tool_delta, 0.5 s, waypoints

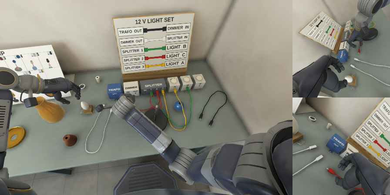R -108 629 345, 0 100 0, -10 0 99, 27, tips 15 25 124, 24 68 125, 6 68 126, -10 41 66, -21 39 60. L -334 501 321, 0 100 0, -73 0 -68, 28, tips 15 -25 125, 24 -68 126, 6 -69 125, -10 -40 66, -21 -39 60. Base. Camera 688, 0 84 55, 100 0 0

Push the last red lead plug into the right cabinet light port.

R503499510500500505500t500500500i500500500m500499500r500500500l500500500 L500500500500500500501t500500500i500500500r500500500l500500500 B500500500
